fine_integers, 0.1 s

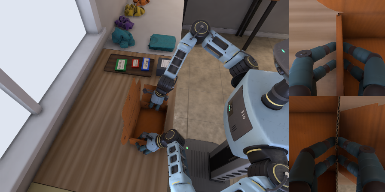R 478 -113 53, 24 1 -97, -1 -100 -1, 0, tips 19 -6 130, 19 6 130, -19 7 127, -19 -7 127. L 512 122 39, 71 -2 -71, -5 -100 -2, 2, tips 18 13 127, 19 -6 127, -19 -5 124, -19 14 127. Base. Camera 436 374 846, 11 -56 -82, -98 -18 -1
47815,-11321,5347,-31097,158,-3756,0,1948,-616,13046,1857,569,13037,-1857,663,12671,-1857,-697,12676,51152,12247,3902,-28973,845,-12018,246,1804,1302,12684,1857,-564,12681,-1857,-549,12388,-1857,1433,12745,0,0,0

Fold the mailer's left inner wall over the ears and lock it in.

47866,-11489,4893,-31160,168,-3549,0,1871,2148,11291,1857,-3470,9354,-1857,-762,11878,-1857,846,11801,50996,12093,3376,-28453,725,-12933,0,1905,-490,11685,1857,2423,10184,-1857,1041,11398,-1857,-1031,11250,-18,-15,-3
